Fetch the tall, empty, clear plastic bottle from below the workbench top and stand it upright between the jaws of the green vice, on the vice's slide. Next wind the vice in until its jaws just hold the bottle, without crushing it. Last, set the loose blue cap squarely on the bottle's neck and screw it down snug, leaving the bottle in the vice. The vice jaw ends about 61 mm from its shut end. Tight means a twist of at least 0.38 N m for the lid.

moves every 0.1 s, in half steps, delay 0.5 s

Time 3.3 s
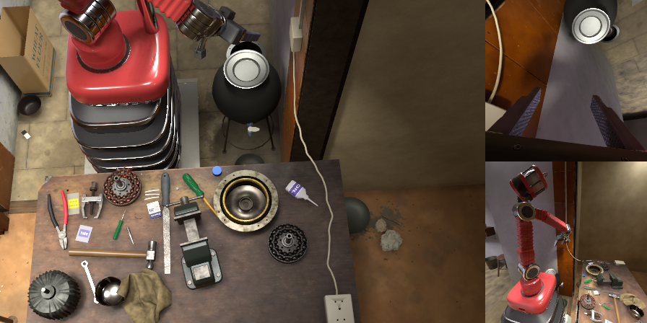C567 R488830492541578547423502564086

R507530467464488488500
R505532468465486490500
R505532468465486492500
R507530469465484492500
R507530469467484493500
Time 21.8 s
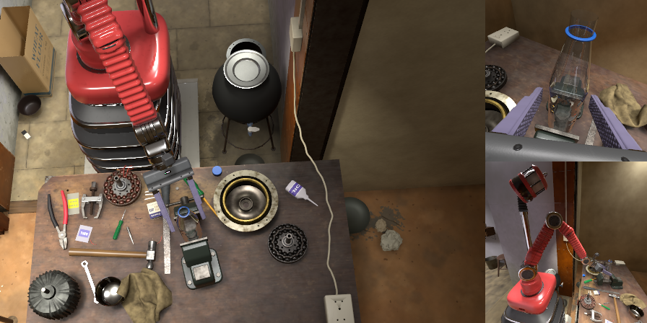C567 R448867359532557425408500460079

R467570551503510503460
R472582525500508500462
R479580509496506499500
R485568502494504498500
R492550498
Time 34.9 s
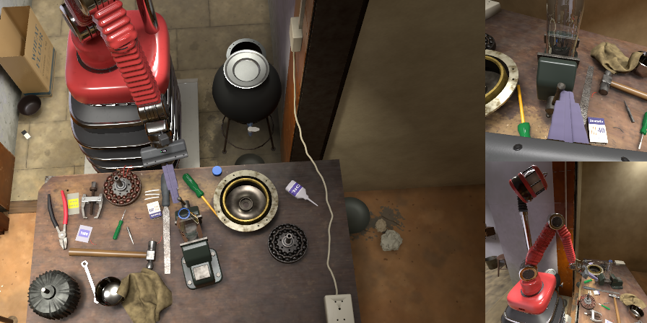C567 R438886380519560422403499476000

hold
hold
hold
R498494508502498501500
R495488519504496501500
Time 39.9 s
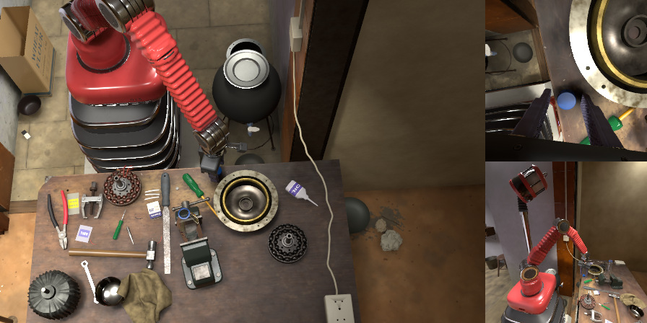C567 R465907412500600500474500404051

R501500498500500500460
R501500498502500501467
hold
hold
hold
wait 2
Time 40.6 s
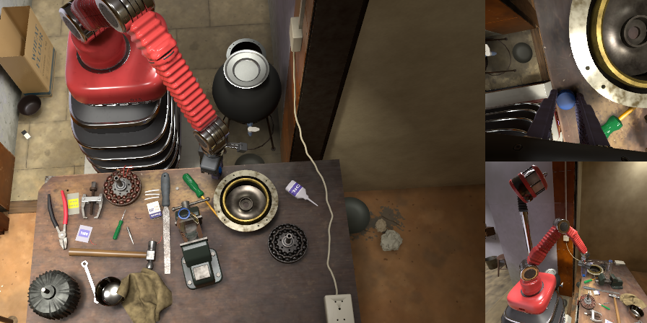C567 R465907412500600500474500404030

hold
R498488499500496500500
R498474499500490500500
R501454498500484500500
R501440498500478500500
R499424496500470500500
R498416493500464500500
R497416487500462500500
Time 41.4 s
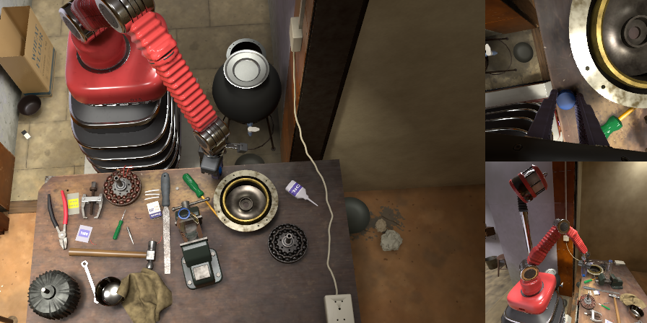C567 R465906412500600501475500403029

R494418484499464502500
R493424479499464502500
R494428477500462500500
R493430475502462501500
R492430477501462502500
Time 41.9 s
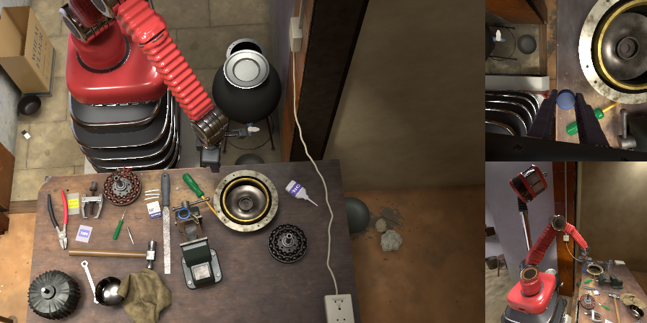C567 R465890412500600500497500400029

R494430477499462502500
R494430477500462500500
R492430477500462500500
R493432475500462500500
R493434473499462502500
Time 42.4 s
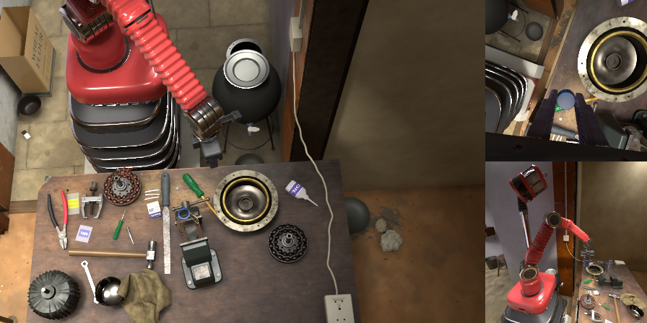C567 R463870407500600500531500405029

R490438470501464502500
R487442465501464502500
R487446459500462500500
R485454450500462500500
R483460443500462500500
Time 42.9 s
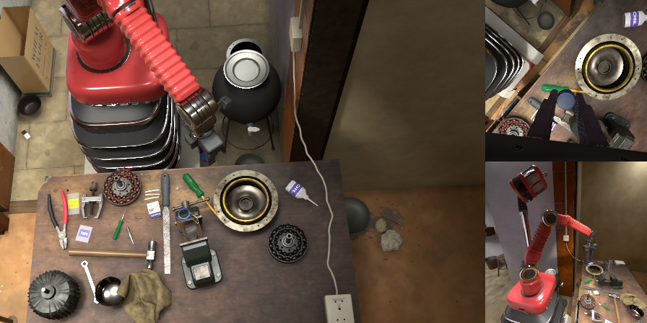C567 R462852401500600499562499421029

R483466437500462500500
R480470430500462500500
R478478425499464502500
R476482423499464502500
R477488427500468500500
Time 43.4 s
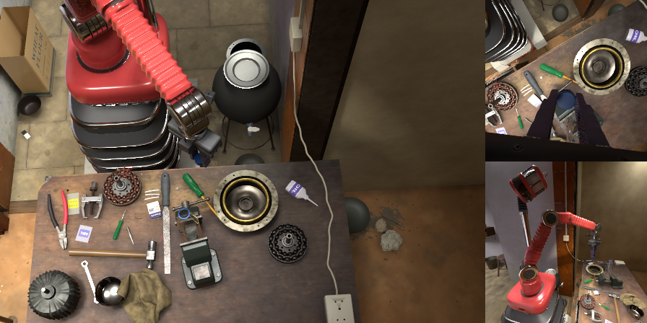C567 R458838392500600500585500447029

R479492434500474500500
R485496450498480499500
R489496464498486501500
R495498480
R498498491500498500500
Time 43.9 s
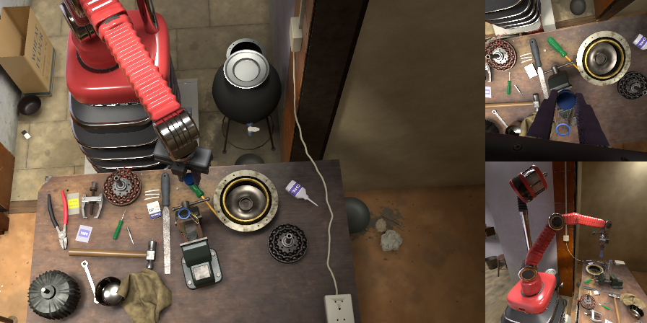C567 R453831374500600500598500478029

R501500498
hold
hold
hold
R501498496
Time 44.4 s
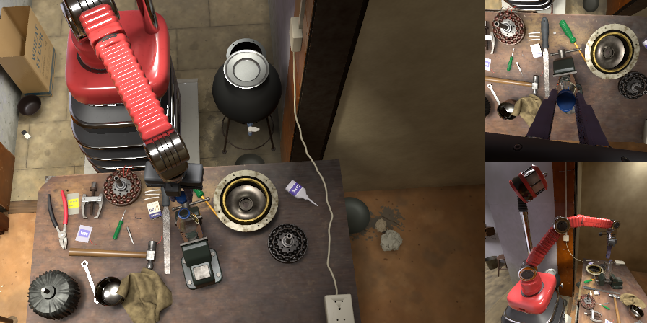C567 R449830363500600500600500494029

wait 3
R502500494
R501500490
R501502488
R502502486
R502502486
R499500487
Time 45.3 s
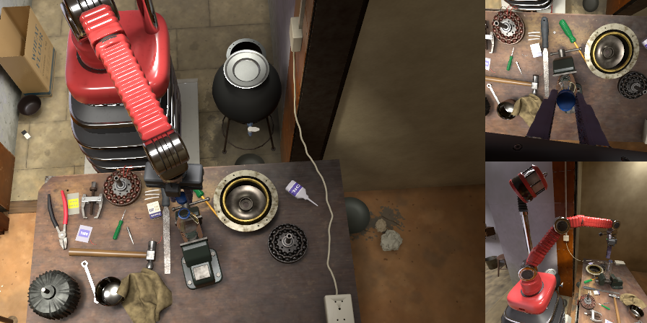C567 R449830363500600500600500494029

R499500487
R500502485
R500502485
R502502486
R502502486
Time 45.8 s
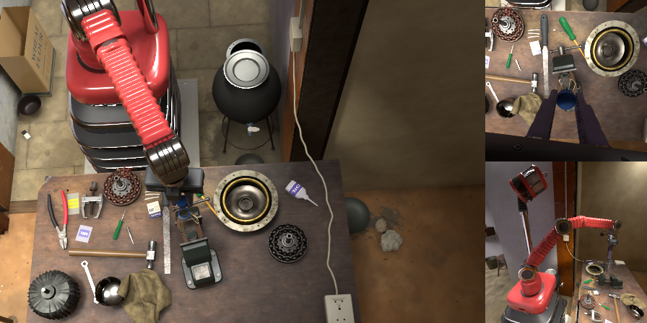C567 R449830360500600500600500494029

R501504488
R501506490
R500508494
R499510496
R501510498
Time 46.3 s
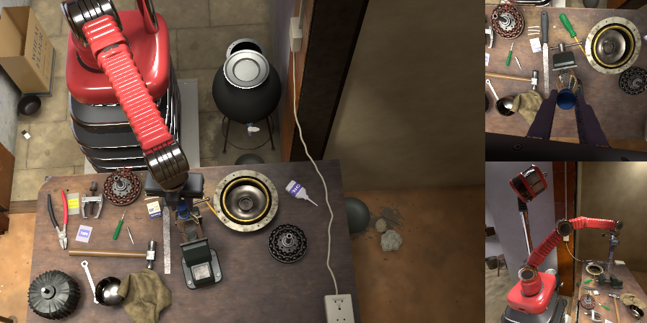C567 R449831358500600500600500494029

R501510498
R501510498
R501510498
R501510498
R501510498
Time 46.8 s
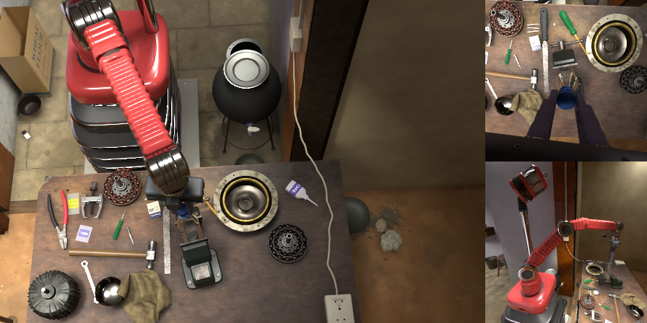C567 R449833356500600500600500494029

R501512498
R501500498500500500500
hold
hold
hold
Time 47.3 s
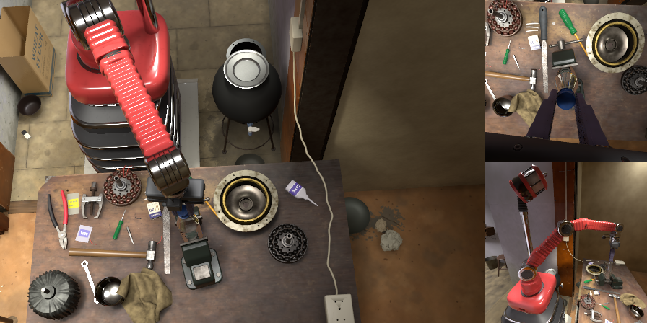C567 R449836356500600499600500494029

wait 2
R499500498502504501500
R498500499502528501500
R498502499502552501500
R500502500502566501500
R500502500502568501500
R500504500500570500500
R498502499500570500500
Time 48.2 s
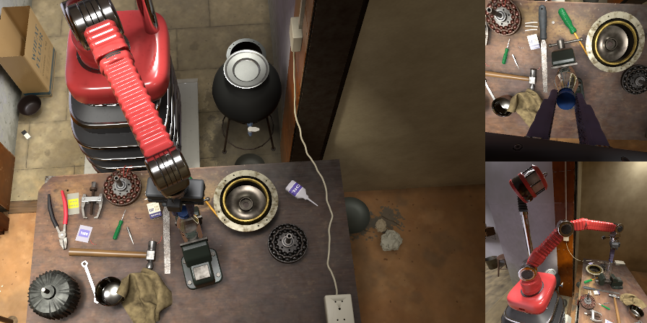C567 R449836356500600499600500494029

R498502499502570499500
R498504499501570498500
R500502500500570500500
R500502500501570498500
R500504500501570498500
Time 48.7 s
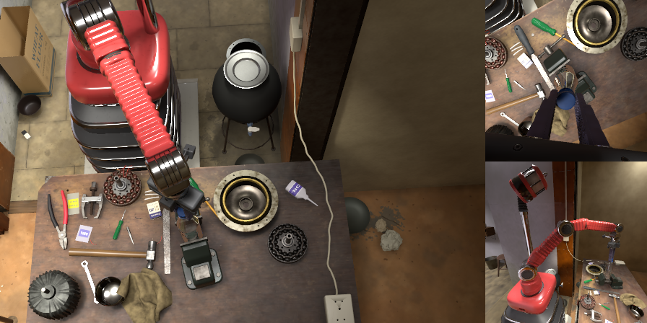C567 R450836356500600499582499443029

R500504500501570498500
R500502500501570498500
R500504500501570498500
R500504500501570498500
R499504502500570500500
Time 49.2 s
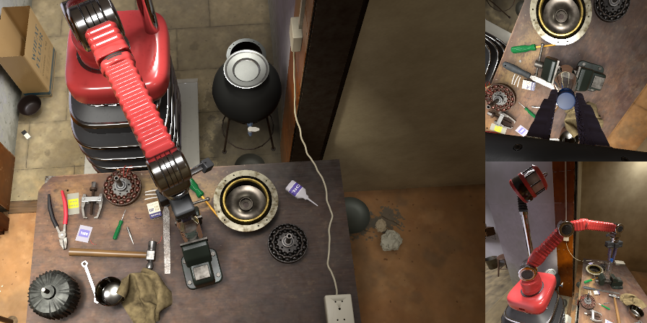C567 R449836356500600499533499406029

R499502502500570500500
R499502502500570500500
R499504502498570499500
R499504502498568499500
R499504502500568500500
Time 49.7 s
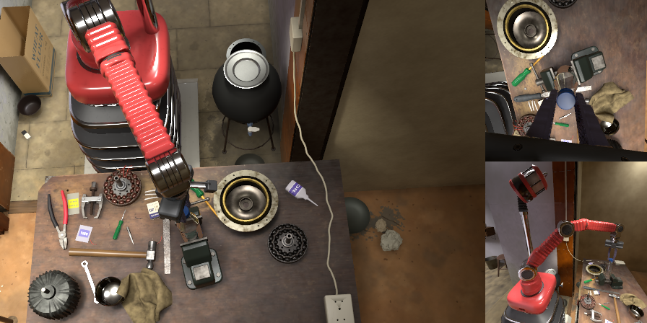C567 R449837356500600500472500404029

R499504502502570501500
R499502502500570500500
R499502502500570500500
R499504502501570498500
R499502502501570498500
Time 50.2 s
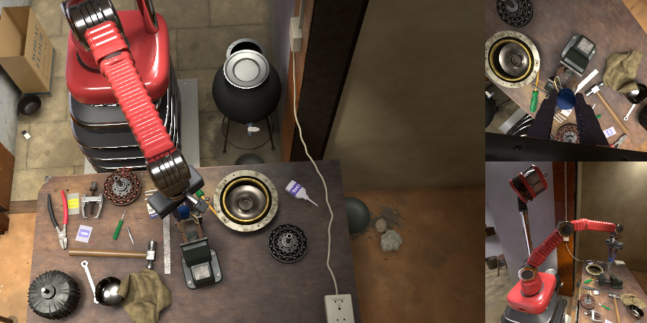C567 R450837356500600499422500438029

R499502502501570498500
R499502502502570499500
R499502502501570498500
R499502502501570498500
R499502502501570498500
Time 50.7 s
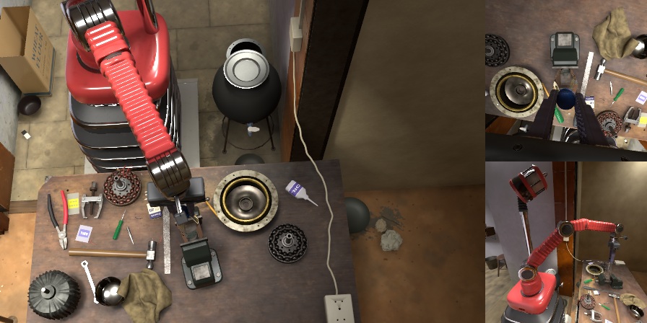C567 R449837356500600499400500495029

R499502502501570498500
R501502502501568498500
R501500502501568498500
R501502502501570498500
R502502501499570498500
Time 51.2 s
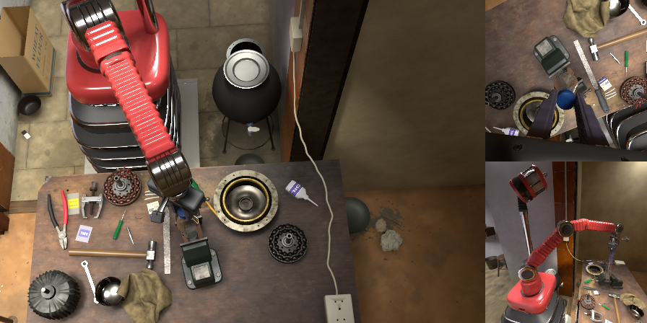C567 R449837356499600499416500555029

R500502500499564498500
R500502500499556498500
R500502500501546498500
R500502500501536498500
R498502499500526500500
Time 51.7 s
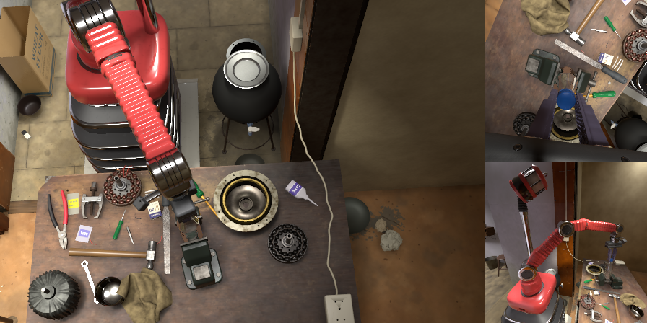C567 R449837356499600500463500593029

hold
hold
hold
R501498498500500500500
hold
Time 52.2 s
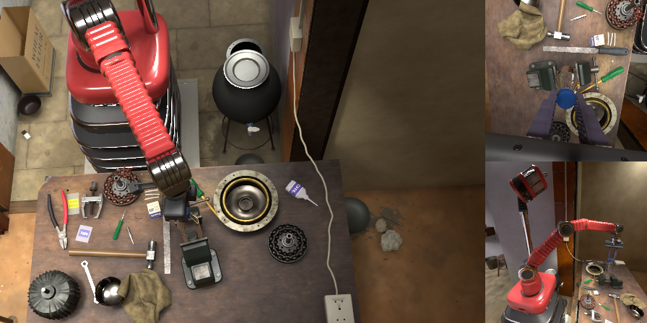C567 R450837356500600499505501600029

hold
hold
R501500498500500500500
hold
hold
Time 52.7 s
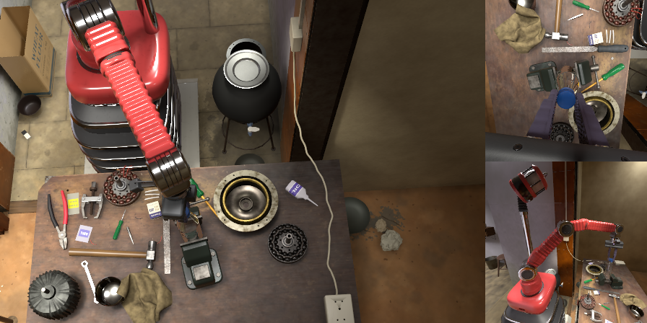C567 R450837356500600499508501600029

hold
R501500498500500500531
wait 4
R499498496
hold
hold
R501496498500502500500
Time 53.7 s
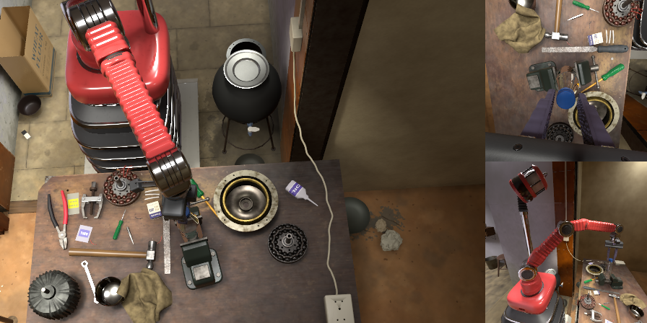C567 R450837356500600499508501600042

R500486500502506501500
R498474501502506501500
R497458503
R493446509
R486446529
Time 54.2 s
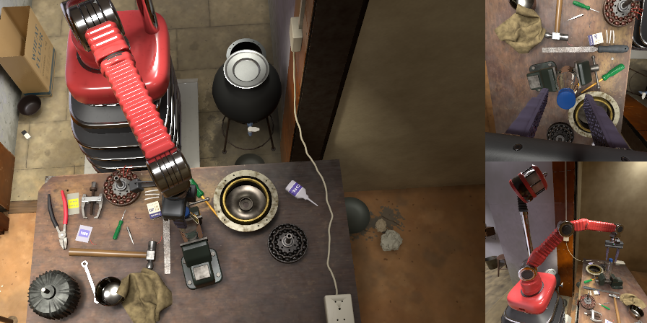C567 R450837356500600499508501600060

R473454551
R464462569
R460468574
R464474569
R472478556
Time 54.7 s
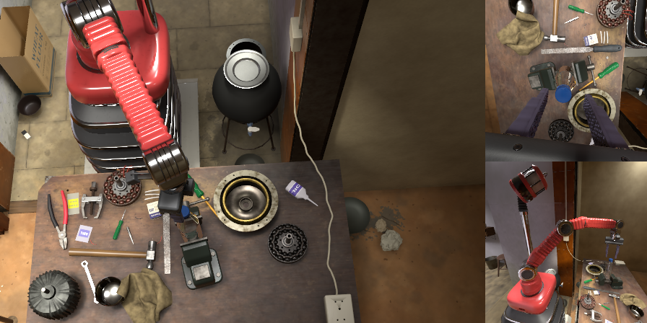C567 R449828358500600500511500599060

R480484542
R486488527
R492494512
hold
hold
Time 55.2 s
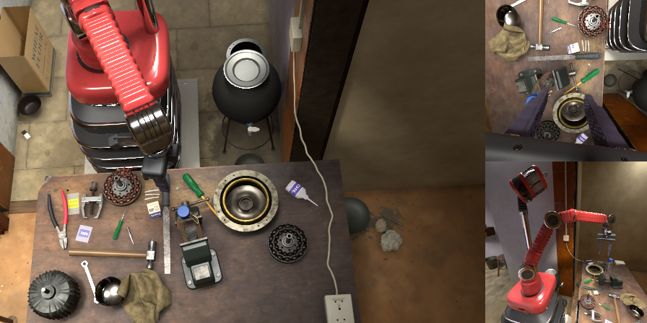C567 R440819375500600499511501599060

hold
hold
hold
hold
hold
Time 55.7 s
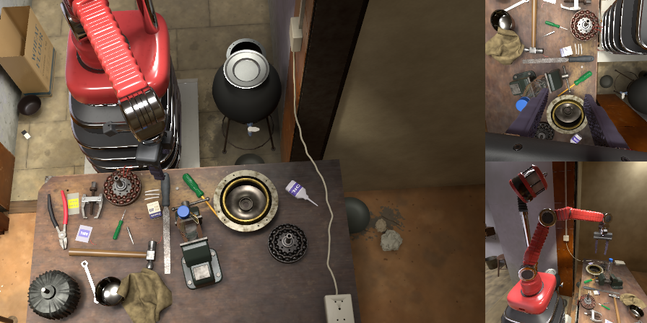C567 R437817381500600500511500599060

hold
hold
hold
hold
hold
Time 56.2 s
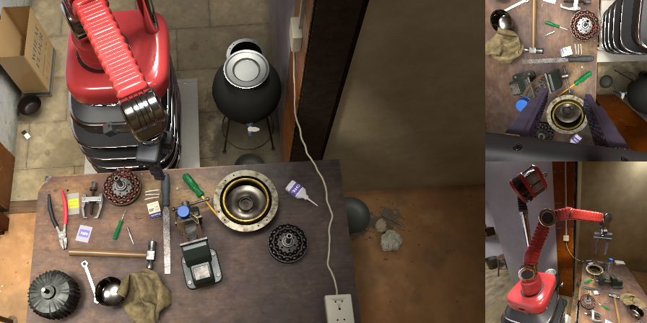C567 R437817381499600500511500599060

done
